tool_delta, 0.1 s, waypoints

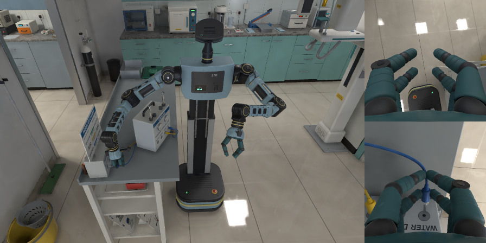R -381 1011 925, 9 100 1, 13 0 -99, 0, tips 18 -6 131, 19 8 131, -19 14 130, -19 -12 130. L 234 798 797, -22 81 -54, -98 -17 13, 25, tips 19 21 131, 19 -21 131, -19 -21 131, -19 20 132. Base. Camera 1928, 0 60 80, 100 1 0

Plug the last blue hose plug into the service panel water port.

R489499499500500500500t500531477i500458464m500459469r500541468 L500499500500500500499
